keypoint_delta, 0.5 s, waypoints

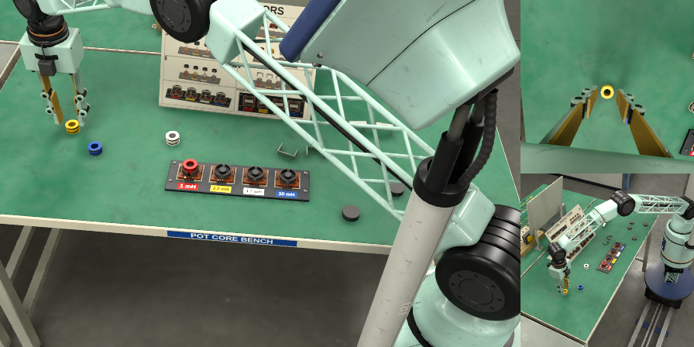R -447 1013 1139, 0 100 0, 100 0 -6, 49. Base. Camera 1065, 3 73 68, 100 -5 0

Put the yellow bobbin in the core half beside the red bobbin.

R500513500 B500500500
